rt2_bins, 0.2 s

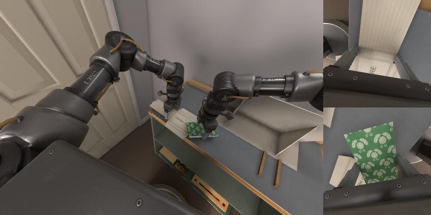R 491 -55 63, 0 0 -100, -91 -41 0, 86. L 558 139 33, 0 0 -100, 94 -34 0, 90. Base. Camera 124 30 570, 62 26 -74, 38 -93 0

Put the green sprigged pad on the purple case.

0 133 142 127 128 129 105 75 128 128 123 128 128 127 59 128 128 128
